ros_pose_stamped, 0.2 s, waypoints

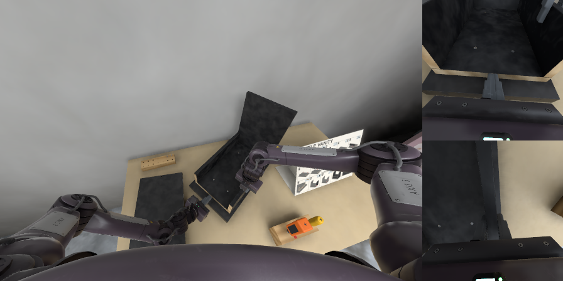R 399 -168 878, 1 -1 -100, -67 -74 0, 18. L 373 11 807, 64 -58 -51, -67 -74 0, 0. Base. Head 0 50. Camera 129 1 1573, 64 0 -77, 0 -100 0
right_pose: {position: {x: 0.3989, y: -0.1683, z: 0.8775}, orientation: {x: 0.933, y: -0.359, z: 0.005, w: 0.003}}
right_gripper: {position: 0.0178}
left_pose: {position: {x: 0.3731, y: 0.0114, z: 0.8072}, orientation: {x: 0.811, y: -0.312, z: 0.462, w: 0.178}}
left_gripper: {position: 0.0000}
base: {forward: 0.0000, left: 0.0000, turn_left: 0.000}
head: {pan: -0.001, tilt: 0.871}

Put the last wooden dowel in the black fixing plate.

right_pose: {position: {x: 0.3944, y: -0.1671, z: 0.8656}, orientation: {x: 0.933, y: -0.360, z: 0.003, w: -0.001}}
right_gripper: {position: 0.0000}
left_pose: {position: {x: 0.3640, y: 0.0199, z: 0.8097}, orientation: {x: 0.807, y: -0.311, z: 0.468, w: 0.181}}
base: {forward: 0.0003, left: -0.0004, turn_left: 0.000}
